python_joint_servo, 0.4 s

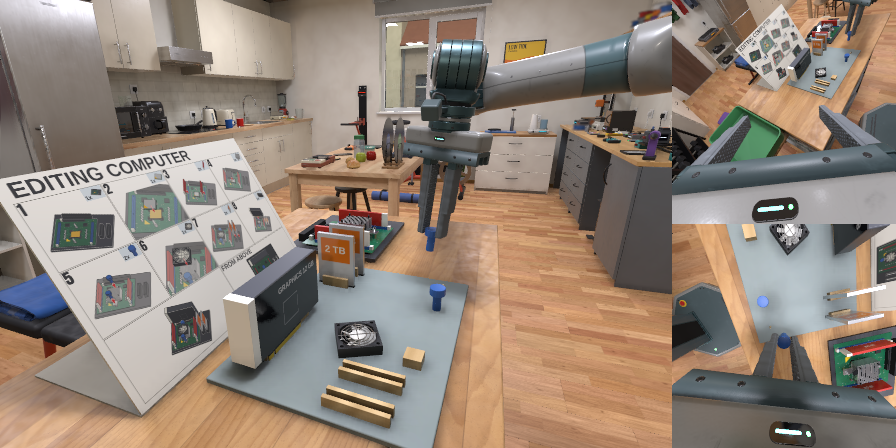R joints 79 38 -80 125 -101 96 28, 506 -144 119, 9 1 -100, 83 -55 7, 23. L joints 17 94 -7 100 -47 61 -63, 554 482 329, 48 -62 -62, -86 -47 -19, 128. Torso joints 743. Base. Camera 552 478 337, 19 -93 -32, -98 -19 -3
right.servo_j([1.385, 0.672, -1.400, 2.185, -1.755, 1.674, 0.492])
right.gripper.move(0.023)
left.servo_j([0.295, 1.641, -0.118, 1.753, -0.826, 1.072, -1.107])
left.gripper.move(0.128)
torso.move(0.743)
base.move(0.000, 0.000, 0.000)

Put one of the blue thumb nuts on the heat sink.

right.servo_j([1.486, 0.833, -1.464, 2.207, -1.941, 1.555, -0.367])
right.gripper.move(0.000)
left.servo_j([0.291, 1.638, -0.112, 1.752, -0.829, 1.075, -1.105])
